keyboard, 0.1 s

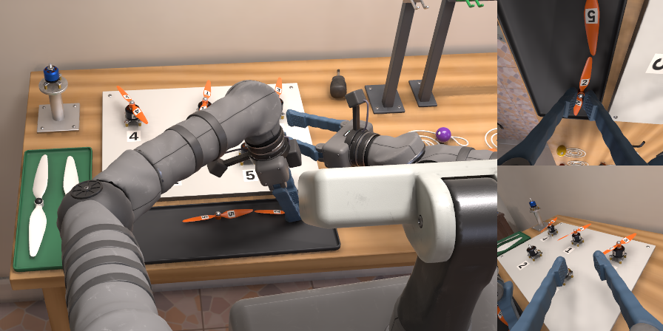R 110 1007 1093, -75 28 60, 62 1 78, 44. L 127 1076 956, 34 94 0, 0 0 100, 10. Camera 1096, 3 71 70, 100 -4 0

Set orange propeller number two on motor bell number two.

R> a6 r1 L> r7 x4
